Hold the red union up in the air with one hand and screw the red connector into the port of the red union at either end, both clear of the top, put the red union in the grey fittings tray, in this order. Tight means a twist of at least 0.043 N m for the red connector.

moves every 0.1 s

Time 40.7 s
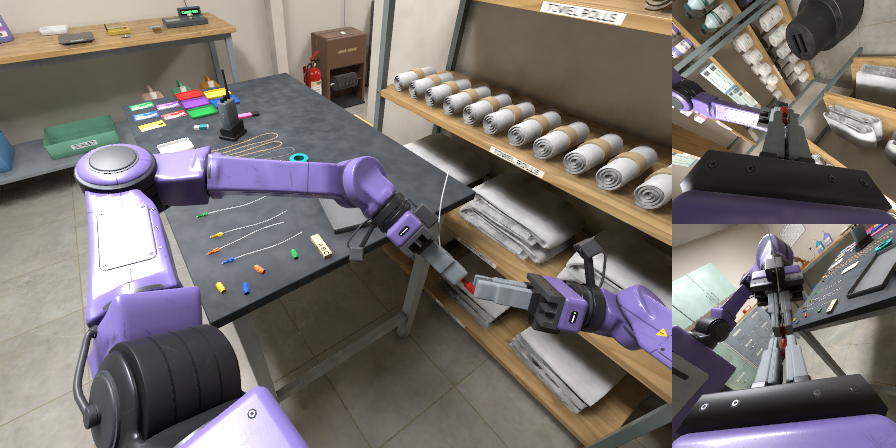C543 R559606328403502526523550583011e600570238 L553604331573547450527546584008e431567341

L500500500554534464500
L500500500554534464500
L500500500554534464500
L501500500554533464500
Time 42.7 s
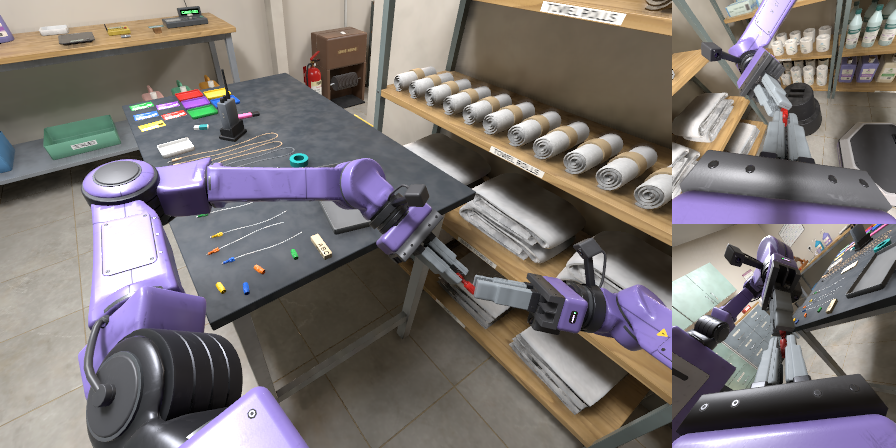C543 R558606328404502526524551583011e600569238 L553604330574546450433538436007e430573341

L501500500554534464500
L501500500553533464500
L501500500552533464500
L500500500544528470500
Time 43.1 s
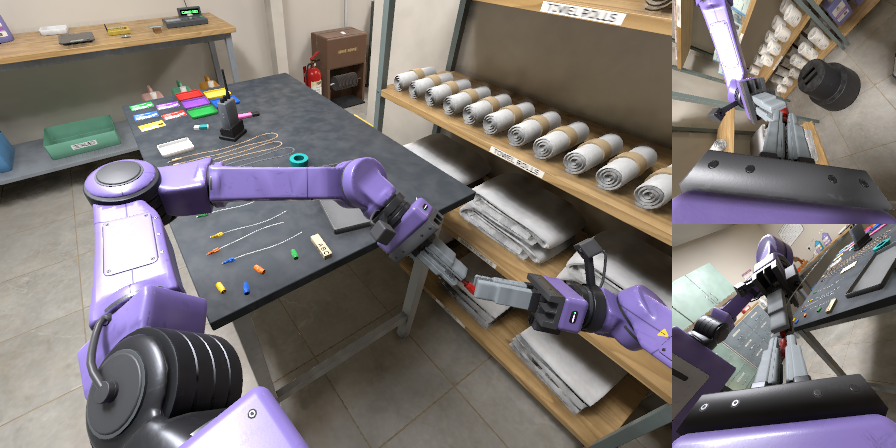C543 R559606328404502527524551583011e600569238 L553604330573546450452587511007e431573341

L500500500528518481500
L500500500513508491511
hold
hold
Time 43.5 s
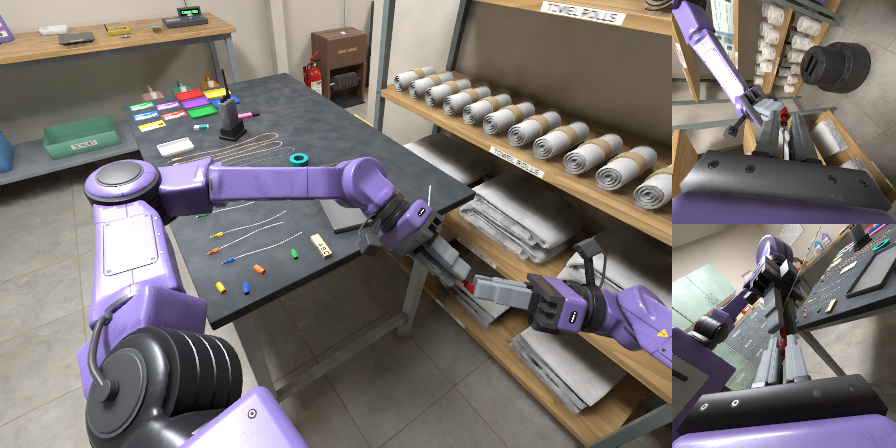C543 R558606328404502527524551583011e600569238 L553604330573547450465588531018e431573341

hold
L500500500492494506500
L500500500475484517500
L500500500459473528500
L500500500449467534500
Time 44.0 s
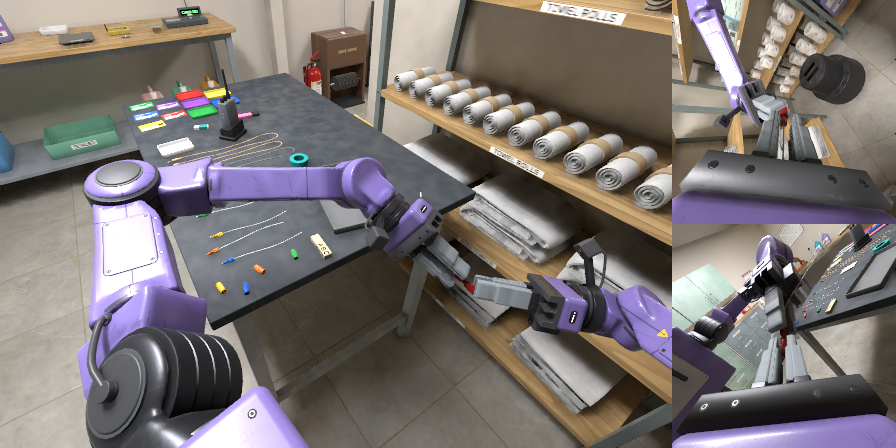C543 R558606328404502527524551583011e600569238 L553604331573546450449586505018e431573341

L500500500446465537500
L500500500445465537500
L500499500445465537500
L500500500445465537500
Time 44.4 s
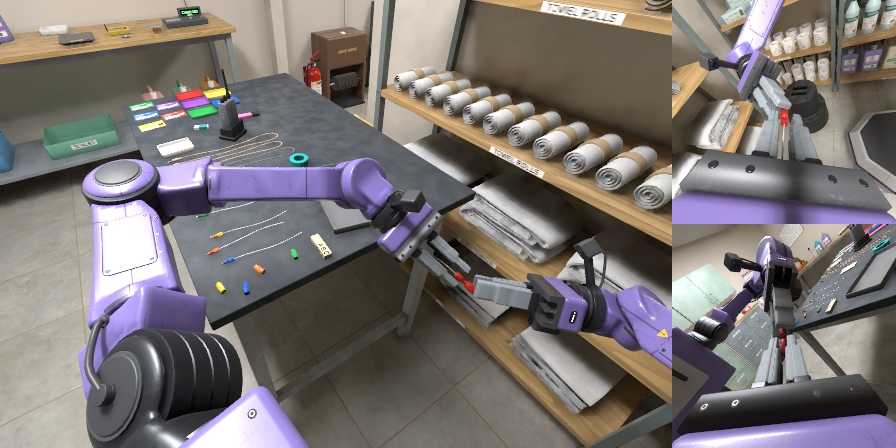C543 R558606328404502527524551583011e600569238 L553604331574546451433540437018e430573341

L500500499445465537500
L500500499445465537500
L500500500445465537500
L500500500445465537500
